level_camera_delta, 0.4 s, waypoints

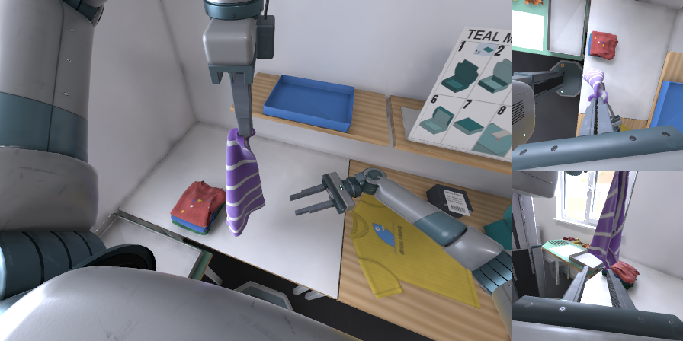R 133 565 291, -95 23 -21, -22 -1 98, 44. L -20 221 273, 2 100 5, 6 -5 100, 3. Base. Head 18 52. Camera 1598, 0 79 61, 100 0 0

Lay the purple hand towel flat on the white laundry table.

R484500506497503515500 L499500494499505501497 B500500500
